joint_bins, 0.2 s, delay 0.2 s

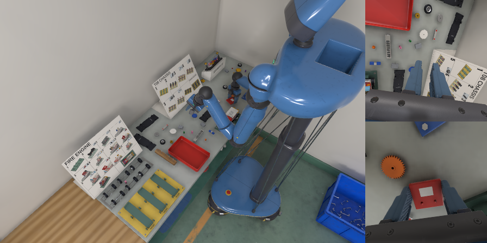R joints 9 -8 100 0 -92 -80, 381 -264 31, 0 0 -100, -94 33 0, 57. L joints 0 0 140 0 -114 -90, 448 215 298, 43 0 -90, 90 0 43, 19. Torso joints 799. Base. Camera -119 1044 1444, 37 -50 -78, -80 -60 0

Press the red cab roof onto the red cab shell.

111 122 152 128 111 138 129 128 128 128 128 128 128 51 128 128 128 128
